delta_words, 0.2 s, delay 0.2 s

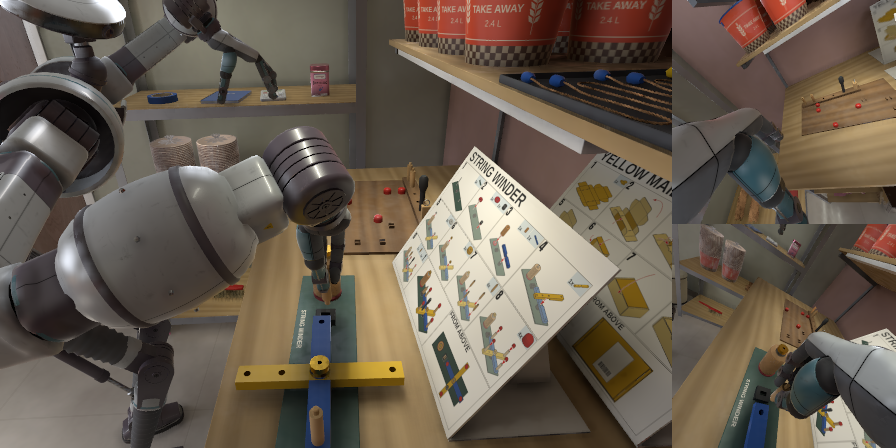R -27 381 537, 1 100 1, 24 -1 97, 5, tips 22 46 153, 34 72 154, 9 70 154. L -248 203 1147, 0 100 0, -91 0 -41, 119, tips 21 14 152, 30 -130 154, 6 -130 154. Camera 1406, -1 47 88, 100 2 0

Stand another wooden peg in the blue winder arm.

R left 11 down 12 near 19 tipnear 1 ccw 2 close 5t501510497i499494498m500496498 L right 0
